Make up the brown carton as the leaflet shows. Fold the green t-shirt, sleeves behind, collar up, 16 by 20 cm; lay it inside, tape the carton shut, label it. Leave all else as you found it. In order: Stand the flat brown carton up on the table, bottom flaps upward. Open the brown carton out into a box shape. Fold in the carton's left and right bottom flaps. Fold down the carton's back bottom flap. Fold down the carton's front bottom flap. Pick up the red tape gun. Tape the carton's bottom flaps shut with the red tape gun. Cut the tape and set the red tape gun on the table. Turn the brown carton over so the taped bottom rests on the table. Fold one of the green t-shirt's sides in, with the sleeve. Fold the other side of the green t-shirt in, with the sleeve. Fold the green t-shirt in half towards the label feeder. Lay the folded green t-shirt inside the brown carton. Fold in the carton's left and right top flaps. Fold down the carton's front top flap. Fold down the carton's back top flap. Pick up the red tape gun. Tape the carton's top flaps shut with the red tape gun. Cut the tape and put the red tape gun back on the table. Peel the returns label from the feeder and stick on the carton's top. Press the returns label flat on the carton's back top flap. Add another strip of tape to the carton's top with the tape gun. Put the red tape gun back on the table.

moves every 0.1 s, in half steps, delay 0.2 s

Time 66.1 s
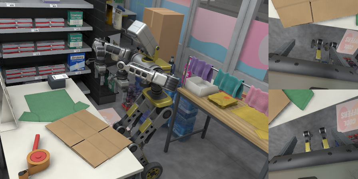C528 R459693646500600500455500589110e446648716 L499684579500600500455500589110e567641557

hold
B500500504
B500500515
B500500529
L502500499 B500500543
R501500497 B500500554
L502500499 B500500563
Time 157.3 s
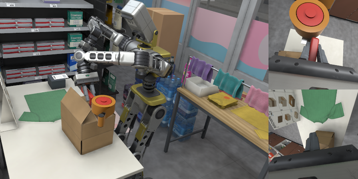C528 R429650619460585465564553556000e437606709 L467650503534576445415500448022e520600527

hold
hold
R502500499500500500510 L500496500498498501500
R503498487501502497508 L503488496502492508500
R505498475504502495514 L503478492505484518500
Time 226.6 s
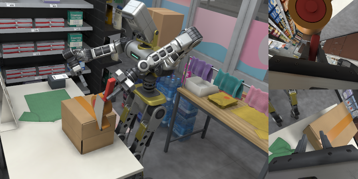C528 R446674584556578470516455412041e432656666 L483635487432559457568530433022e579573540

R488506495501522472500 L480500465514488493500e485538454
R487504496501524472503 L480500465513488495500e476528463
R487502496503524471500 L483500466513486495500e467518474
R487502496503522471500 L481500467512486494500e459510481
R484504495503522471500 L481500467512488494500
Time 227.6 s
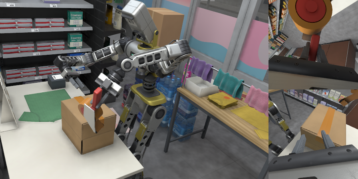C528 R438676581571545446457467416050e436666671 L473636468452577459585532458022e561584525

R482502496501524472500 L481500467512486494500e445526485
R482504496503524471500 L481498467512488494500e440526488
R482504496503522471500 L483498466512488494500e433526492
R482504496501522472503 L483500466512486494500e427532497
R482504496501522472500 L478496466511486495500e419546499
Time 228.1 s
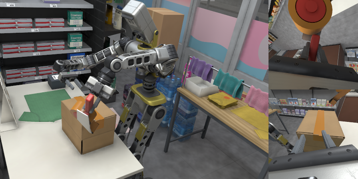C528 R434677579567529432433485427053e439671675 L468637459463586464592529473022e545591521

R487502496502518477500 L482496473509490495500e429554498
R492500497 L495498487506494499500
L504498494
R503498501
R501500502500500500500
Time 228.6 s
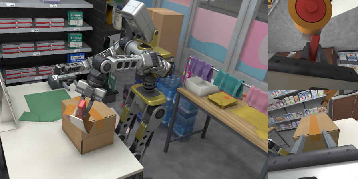C528 R430677578561518423422500438056e441674677 L464638453470590469595526483022e531600521

hold
hold
L502494504
hold
hold
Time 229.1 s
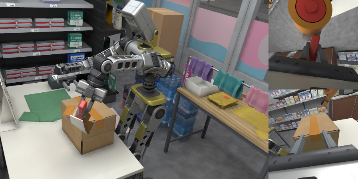C528 R430677578561518423422500438056e441674677 L464638453470590468595526483022e531600521

hold
hold
Le502508495
Le504514491
Le506516490
hold
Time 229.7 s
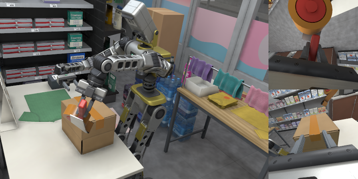C528 R430677578561518423422499438056e441674677 L464637453470590468595526483022e532601520

Le501514493
Le502518490
hold
Le500512496
hold
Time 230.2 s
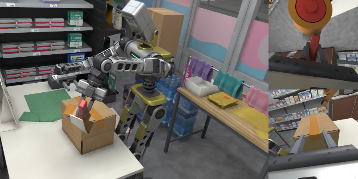C528 R430677578561518423422499438056e441674677 L464637453470590468595526484022e532605518

hold
hold
hold
L515502512508486503500
L527508522513474504500
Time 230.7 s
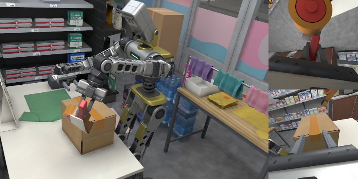C528 R430677578561518423422499438056e441675677 L464637453470590468595526483022e532606518

L534510527516470505500
L533510528517470507500e551490490
L532510526517470507500e546486494
L532510526517470507500e543488496
L532510526517470507500e543494496
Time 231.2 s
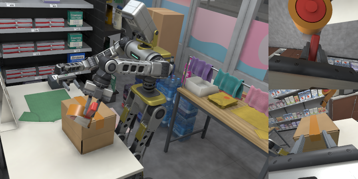C528 R430677578561518423422499438056e441674677 L472641459473592472594531514022e545604514

L532510526517470507500
L532510526517470507500
L532510526515470508500
L532510526515470508500
L532510526517470507500
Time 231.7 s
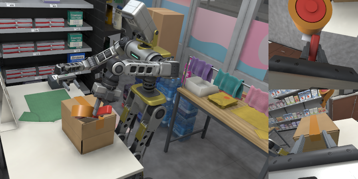C528 R430677578561518423422499438056e441674677 L481644466475594478583533544022e557603513

L529508526517470507500
L529510526515470508500
L532510526515470508500
L532508526517470507500
L529508526517470507500
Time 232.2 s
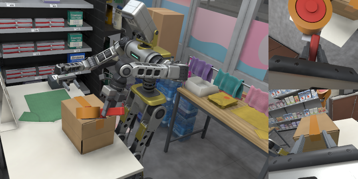C528 R430677578561518423422499438056e441674677 L489648473475595484565529571022e568606513

L529510526515470508500
L531510525515470508500e540530500
L532510526515470508500
L529510526515470508500
L529508526515472508500
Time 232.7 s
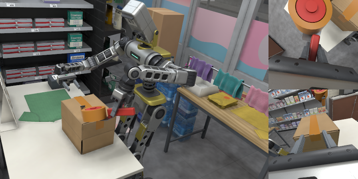C528 R430677578561518423422500438056e441674677 L498652480473596490539521590022e578612513

L529508526515472508500
L529510526515470508500
L529510526515470508500
L530508523515470508500
L530508523515470508500
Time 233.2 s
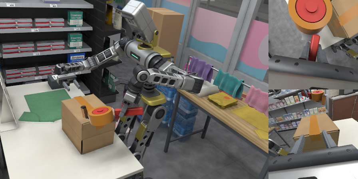C528 R430677578561518423422499438056e441674677 L506655487470595495511508599022e587620515

L526508525513472507500
L517504516507484505500
L505498504
hold
hold
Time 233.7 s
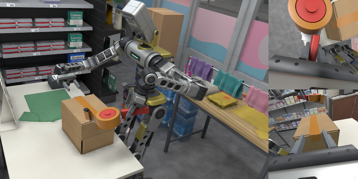C528 R430677578561518423422499438056e441674677 L511657492467594498491499600022e593628517

hold
L500498500497500504500
hold
hold
hold
hold
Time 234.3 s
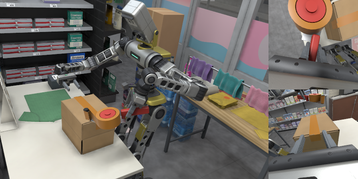C528 R430677578561518423422499438056e441674677 L511657492467594497492500600022e593628517

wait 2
L499498498
L502500495499498503500
L504502491499496503500
L507506487499494503500
L508508485499494503500
L508512480499492503500
L507516478499492503500
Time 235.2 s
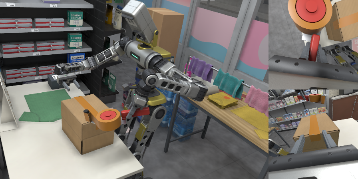C528 R430677578561518423422499438056e441674677 L512659489467594496488500599022e594630517

L507520478499492503500
L508524476497490504500e502516504
L506528477497490504500e502518504
Re502502499 L502532479499492503500e497526499
L498534479500492504500e496528500
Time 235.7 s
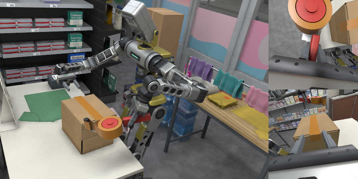C528 R430678578561518423422500438056e441675677 L514665483467594493480500598022e595633518

L491540478498492505500e489526497
L487540484497494504500e492518497
L486532489497496504500e488512495
L485526492e492514497
L482526491497498504500e484526495
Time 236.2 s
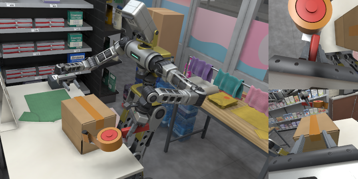C528 R430677578561518423422500438056e441675677 L513676478466594491473500596022e594636517

L474530493498498505500e477540494
L463536494e470544493
L455538496e464536491
L448538500497502504500e459528490
L445534502498504505500e461514489
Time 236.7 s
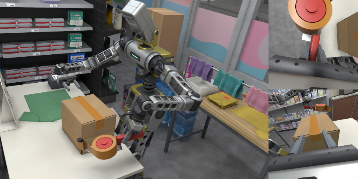C528 R430677578561518423422499438056e441675677 L506686476466593490472499596022e587646515

L442528505498506505500e458508488
L440522506496508506500e456506489
L438516507496508506500e456500489
L441510503498508505500e451494487
L443506502498508505500e453488488
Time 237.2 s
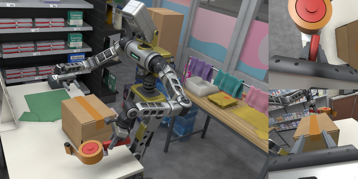C528 R430677578561518423422499438056e441675677 L490696477463593492477500597022e574650512

L445498502498508505500e454486490
L450492499497508504500e452486491
L453488497497508504500e458480492
L458484492498508505500e461478493
L463480490498506505500e463476494
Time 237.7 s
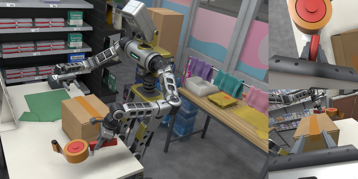C528 R430677578561518423422499438056e441675677 L475697477462592494485500599022e561646510

L469480489499504503500e467478497
L473478487499504503500e467480497
L477476487498504505500e476480497
L482476487e480480497
L487480489e481482498
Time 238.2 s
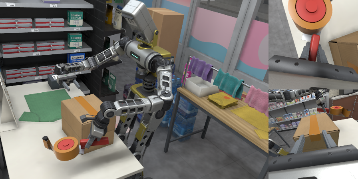C528 R430678578561518423422500438056e441675677 L466693474461592497490500600022e551640509

Re501500502 L491484491e485486501
L493488495499502503500e490490498
L496492497
hold
hold
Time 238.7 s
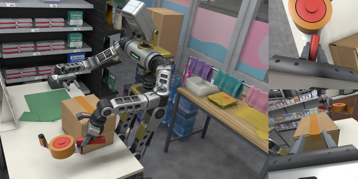C528 R430677578561518423422500438056e441674677 L463689472460592497492500600022e548637509

hold
hold
hold
Re498506501 L500498500e500500500
R500510500e498514501 L499506498e500510500
R500524500e499526503 L499520498e500524500
